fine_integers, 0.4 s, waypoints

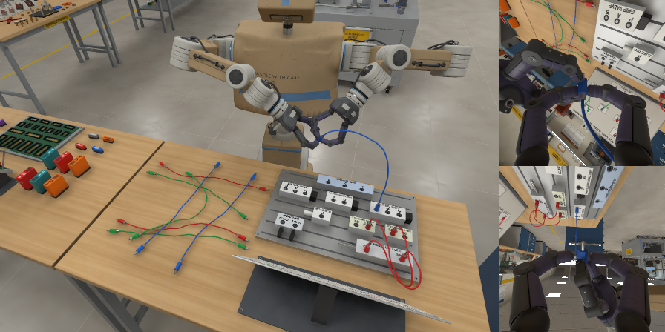R 415 143 283, 7 79 -61, -100 8 0, 23, tips 0 -20 131, 0 20 130. L 420 140 288, 43 -59 -68, 7 78 -62, 8, tips 0 14 130, 0 -10 130. Base. Camera 1177 97 871, -72 -16 -68, -19 98 -4
41511,14305,28333,-15899,17272,7852,2328,0,-1996,13102,0,1992,13028,42006,13986,28784,-1160,25336,-9135,771,0,1386,12963,0,-1046,13021,0,0,0

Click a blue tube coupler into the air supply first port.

41469,14172,28282,-15902,17273,7850,2603,0,-2215,13012,0,2125,13024,42005,13993,28788,-1157,25338,-9131,0,0,245,12284,0,636,11938,5,-3,-4
